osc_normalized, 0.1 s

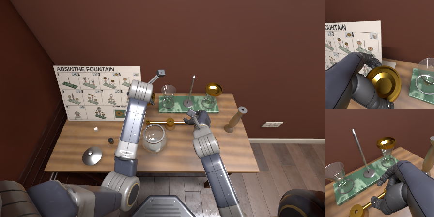R 480 -120 152, 54 45 -71, 64 -76 0, 14, tips 15 26 124, 16 67 125, 6 43 74, -10 40 66, -21 39 59. L 574 81 186, 22 -25 -94, -76 -65 -1, 82, tips 15 2 125, 24 -94 125, 6 -95 126, -10 -42 56, -22 -42 51. Base. Head 0 54. Camera 106 0 734, 59 0 -81, 0 -100 0

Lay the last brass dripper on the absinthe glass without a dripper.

[0.000, 0.000, 0.000, 0.000, 0.000, 0.000, 0.64, 0.000, 0.000, 0.000, 0.000, 0.000, 0.000, 0.000, 0.000, 0.000, 0.000, 0.000, 0.000, 0.000, 0.000, 0.000, 0.060, -0.137, 0.010, 0.001, 0.003, -0.034, -0.39, 0.000, 0.000, 0.000, 0.000, 0.000, 0.000, 0.000, 0.000, 0.000, 0.000, 0.000, 0.000, 0.000, 0.000, 0.000, 0.000, 0.000, 0.000, 0.000, 0.000]
